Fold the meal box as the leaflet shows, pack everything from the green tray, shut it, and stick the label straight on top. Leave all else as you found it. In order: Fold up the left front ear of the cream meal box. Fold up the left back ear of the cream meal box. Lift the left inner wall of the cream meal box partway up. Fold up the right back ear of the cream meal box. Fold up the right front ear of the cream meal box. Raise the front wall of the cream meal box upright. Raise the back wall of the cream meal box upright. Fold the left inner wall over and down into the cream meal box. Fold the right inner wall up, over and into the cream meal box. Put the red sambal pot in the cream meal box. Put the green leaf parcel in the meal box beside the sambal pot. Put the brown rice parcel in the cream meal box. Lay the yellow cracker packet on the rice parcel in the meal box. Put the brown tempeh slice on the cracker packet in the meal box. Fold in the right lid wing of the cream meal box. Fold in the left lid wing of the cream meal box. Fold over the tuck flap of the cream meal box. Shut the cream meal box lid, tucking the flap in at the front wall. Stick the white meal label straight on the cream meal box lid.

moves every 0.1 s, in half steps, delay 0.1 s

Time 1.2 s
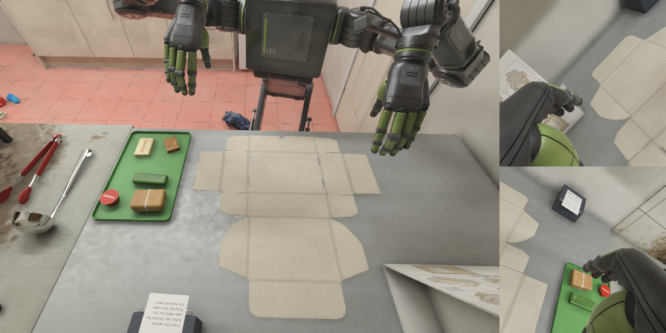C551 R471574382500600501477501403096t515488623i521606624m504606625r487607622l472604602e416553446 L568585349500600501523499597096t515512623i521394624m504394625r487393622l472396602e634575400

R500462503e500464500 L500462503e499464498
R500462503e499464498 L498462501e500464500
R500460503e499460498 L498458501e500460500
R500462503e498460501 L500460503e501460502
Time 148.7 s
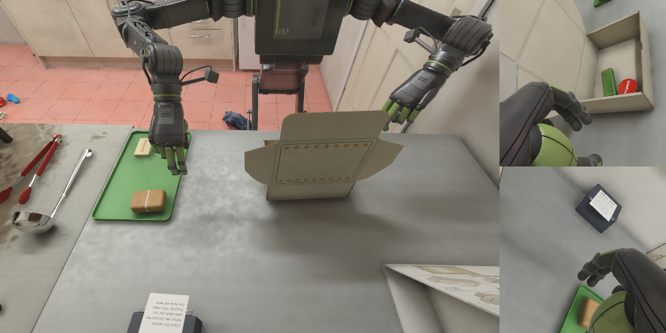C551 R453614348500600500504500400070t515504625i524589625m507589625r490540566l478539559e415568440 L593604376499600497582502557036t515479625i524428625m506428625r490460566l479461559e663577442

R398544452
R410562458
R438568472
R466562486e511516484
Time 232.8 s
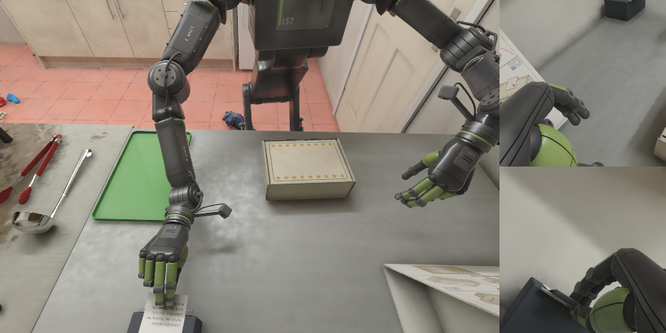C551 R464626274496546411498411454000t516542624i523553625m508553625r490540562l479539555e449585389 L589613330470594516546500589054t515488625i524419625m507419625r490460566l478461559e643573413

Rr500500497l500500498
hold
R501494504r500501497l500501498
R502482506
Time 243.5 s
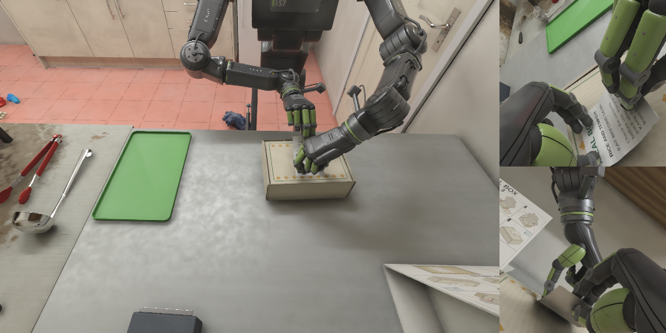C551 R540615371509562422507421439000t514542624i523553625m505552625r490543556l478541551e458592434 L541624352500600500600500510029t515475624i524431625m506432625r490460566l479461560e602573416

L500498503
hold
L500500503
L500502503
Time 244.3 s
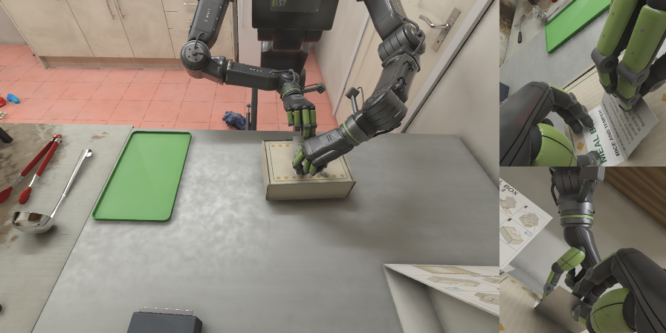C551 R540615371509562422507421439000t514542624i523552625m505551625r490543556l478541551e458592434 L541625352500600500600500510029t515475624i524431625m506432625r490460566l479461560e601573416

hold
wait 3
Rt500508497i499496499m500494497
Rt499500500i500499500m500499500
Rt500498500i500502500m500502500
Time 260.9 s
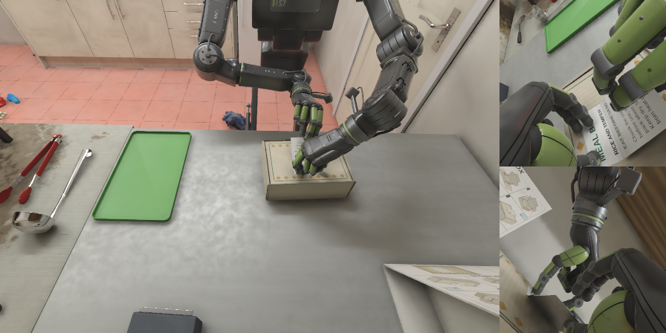C551 R540615372480556420520422441029t517522624i524565625m507566625r490540565l479539558e468593432 L541625352500600500600500510029t515475624i524431626m506431625r490460566l478461559e600574417

Rt495501500r500500501
Rt495502500
R496502505t496502500
R496508508t496502500
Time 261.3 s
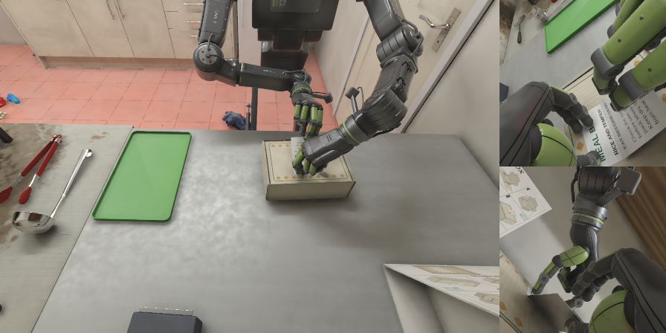C551 R540615373480556420520422441026t515525624i524565625m507566625r490540566l478539559e468593432 L541625352500600500600500510029t515475624i524431626m506431625r490460566l478461559e600574417

R495512514
R495514516t497501500
R496512521e500504503
R498508527 Lt498501500
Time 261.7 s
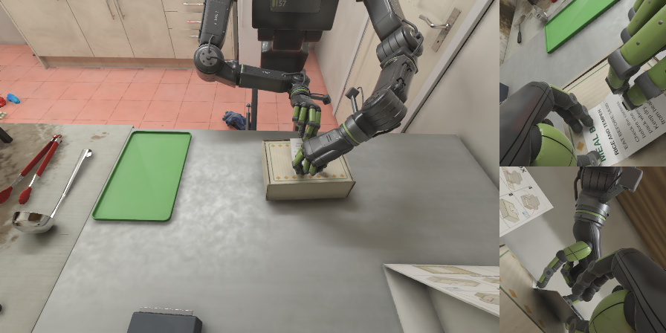C551 R539618375480556420520422441024t513527624i524565625m507566625r490540566l478539559e468594433 L541625352500600500600500510029t516475624i524431626m506431625r490460566l478461559e600574417

R497502532t501501500
R498500537t503501500
R498492544
R498482550e495502504 L501510502
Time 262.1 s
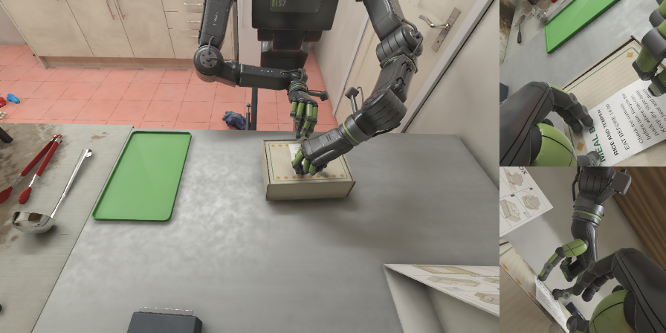C551 R539618382480556420520422440023t514528624i524565625m507566625r490540566l478539559e467596435 L541625352500600500600500510029t515475624i524431626m506431625r490460566l478461559e600574417

R498482540
R499490518
L502508503
hold
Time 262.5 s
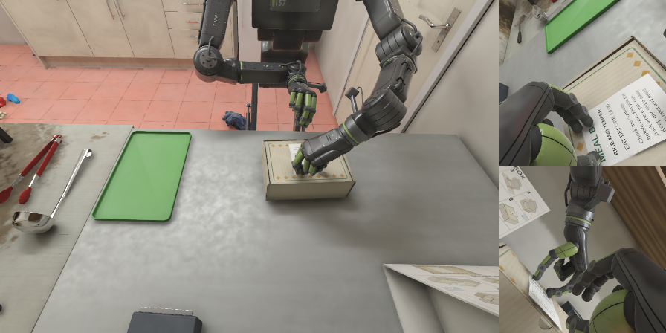C551 R538616388480556420520422440023t515528624i524565625m507566625r490540566l478539559e466596435 L541625352500600500600500510029t515475624i524431626m506431625r490460566l478461559e600574417

L502510503
Li499499499
R492496503
R464492510501498494500 Lt498501501
R435486517501496489500 Li501500501
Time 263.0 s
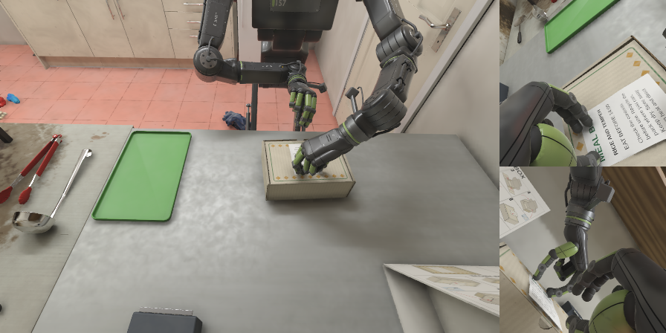C551 R537615389481556420520422440023t515528624i524565625m507566625r490540566l478539559e463596436 L541625352500600500600500510029t515475624i523431625m506431625r490460566l478461559e600574417

R419484522503496488500e411480518
R416484522501496489500e409472522
R417484520500496487500e409470532 L501510502
R425484520500496487500e417470536 Lt499501500
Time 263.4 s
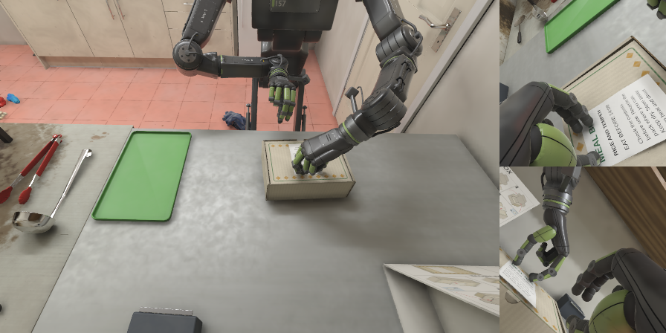C551 R520612393489559420515421440023t515528624i524565625m507566625r490540566l478539559e443591441 L541625352500600500600500510029t515475625i524431626m506431625r490460566l478461559e600574417

R455490514 L504508502
R485496504502500499500
L504508502
R503498500
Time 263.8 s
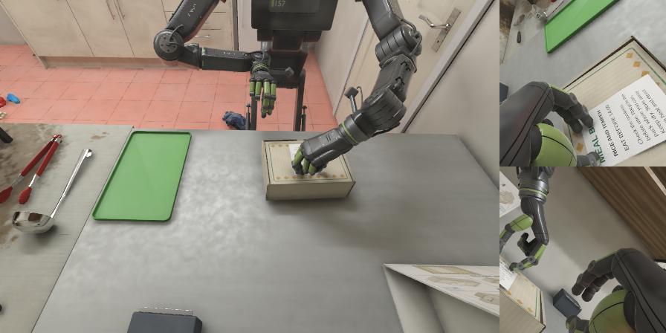C551 R512611395493560420512421440023t515528624i524565625m507566625r490540566l478539559e437588444 L541625352501600500600499510030t514476625i524431626m506431625r490460566l478461559e600574417

L504510505t499501500
L502508516
L501508527t500501500
L501508534
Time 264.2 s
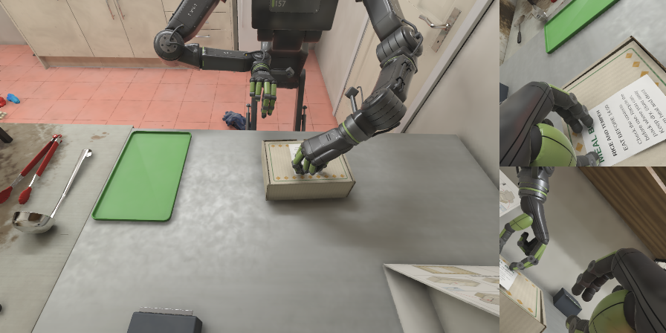C551 R512611395492560420512421439023t515528624i524565625m507566625r490540566l478539559e437588444 L541625353500600500600500510029t512475624i524431626m506431625r490460566l478461559e603575418

R502498503 L502508536t504501500
L500506536i499500499
L500506536t504501501
L501506534t503500501
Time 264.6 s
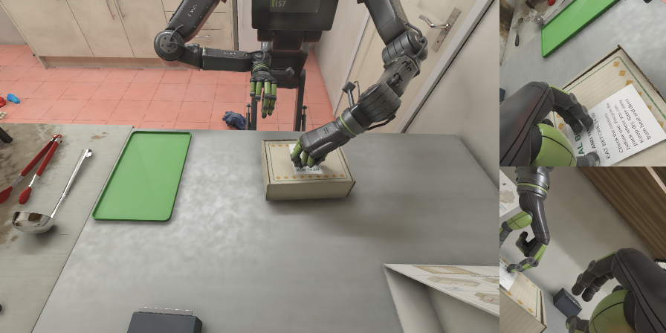C551 R512611395492560420512421439023t515528624i524565625m507566625r490540566l478539559e437588444 L540625360500600499600500510030t513476624i523432625m506431625r490460566l478461559e609579420

L501508534t502498500i500501500m500501500
L500508536t502500500i501500500m500500501
L500508536
L500506536
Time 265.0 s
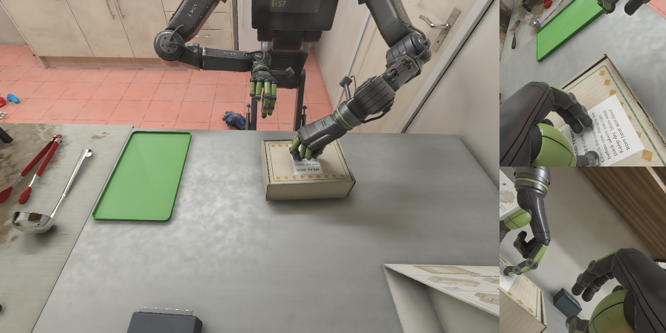C551 R512611395492560420512421439023t515528624i524565625m507566625r490540566l478539559e437588444 L540625366500600499600500509028t513474624i524432625m506432625r490460566l478461559e614581423

L500506536t503501501i500500501m500499500
L498506534t503501501
L499508531502500499500
L500508523t504502501
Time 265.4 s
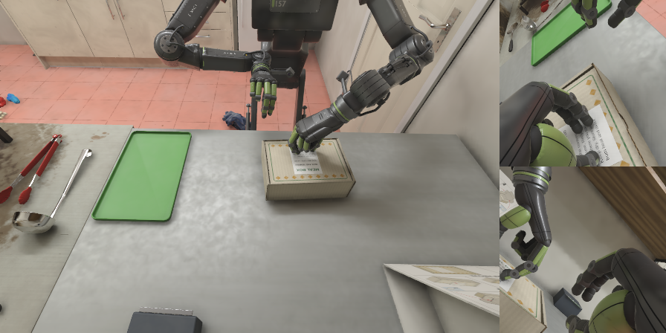C551 R512611395492560420512421439023t515528624i524565625m507566625r490540566l478539559e437588444 L540625373500600499600500510028t513475624i524431626m506431625r490460566l478461559e617583425

Lt504502500
hold
Lt504502500
hold
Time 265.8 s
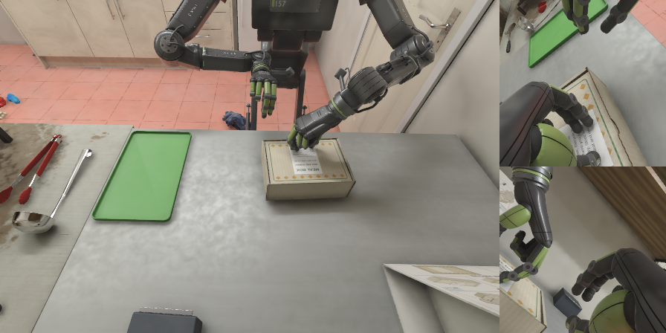C551 R512611395492560420512421439023t515528624i524565625m507566625r490540566l478539559e437588444 L539625374500600500600500510029t516476624i524432626m506431625r490460566l478461559e618583425

hold
L504490505t503514500i500486499m500486500
L505474504t502517500i500483499m500484500
L512456499498496501500t499512500i500487499m500488500
L524448499500492500500t497502500i500497500m500498500
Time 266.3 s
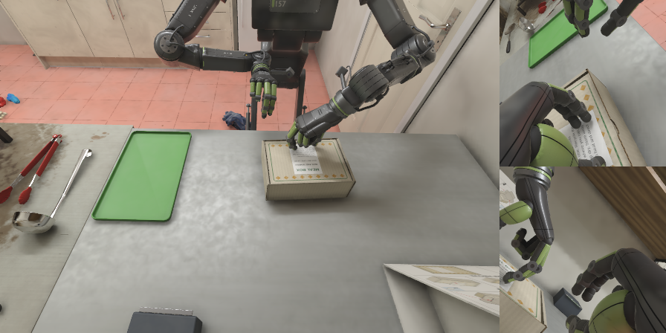C551 R512611395492560420512421439023t515528624i524565625m507566625r490540566l478539559e437588444 L540623374500600500600500510051t518486625i524421625m506420625r490460566l478461559e618582425

L548448496500484500500i500502501
L568452491500478500500m500502500
L579454488500476500500
L579456488500476500500
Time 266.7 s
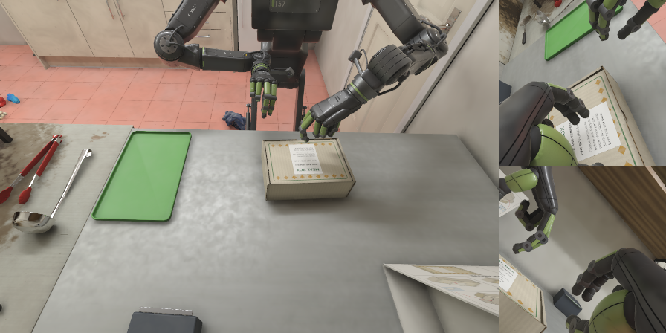C551 R512611395492560420512421440023t515528624i524565625m507566625r490540566l478539559e437588444 L552612372500600500597500523055t515488624i524418626m506418625r490460566l478461559e629577428

L579456488500474500500
L573458490500476500500
L545474496500486500500
L514490499
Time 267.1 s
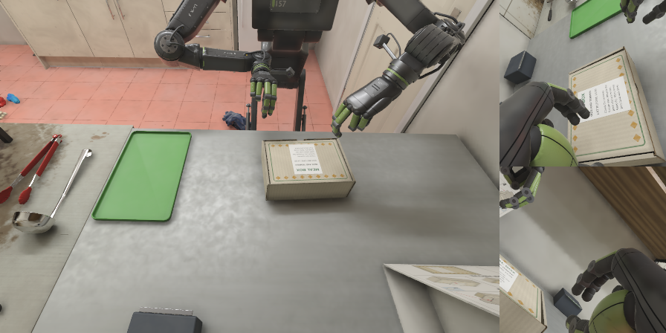C551 R513611395492560420512421439023t515528624i524565625m507566625r490540566l478539559e437588444 L568603369500600500592500540055t515488624i524419626m506418625r490460566l478461559e638573432

hold
hold
hold
hold
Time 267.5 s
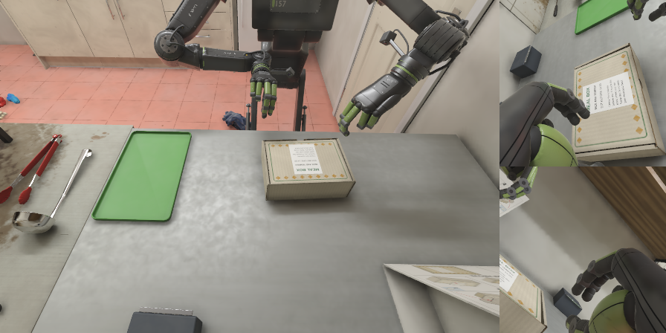C551 R512611395492560420512421439023t515528624i524565625m507566625r490540566l478539559e437588444 L568603369500600500592500540055t515488624i524419626m506418625r490460566l478461559e638573432

hold
hold
hold
hold
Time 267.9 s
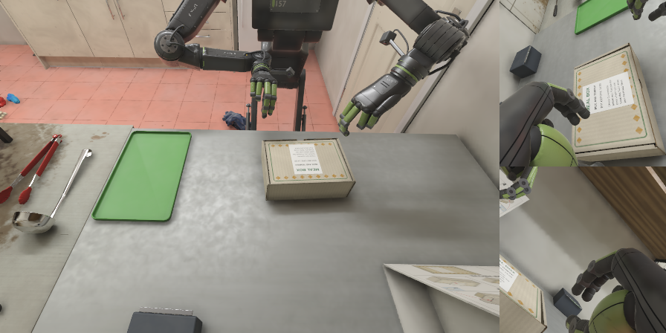C551 R513611395492560420512421439023t515528624i524565625m507566625r490540566l478539559e437588444 L568603369500600500592500540055t515488624i524419626m506418625r490460566l478461559e638573432

hold
hold
hold
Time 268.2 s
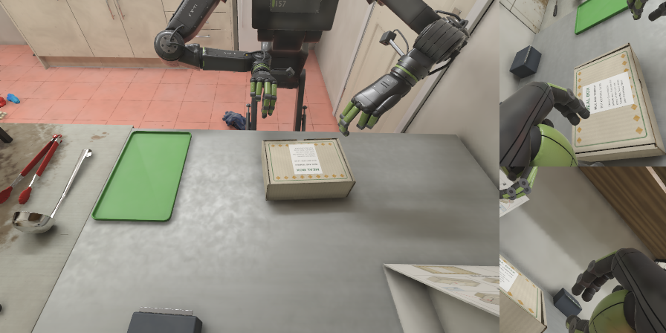C551 R512611395492560420512421439023t515528624i524565625m507566625r490540566l478539559e437588444 L568603369500600500592500540055t515488624i524419626m506418625r490460566l478461559e638573432

hold
hold
L500498503
done
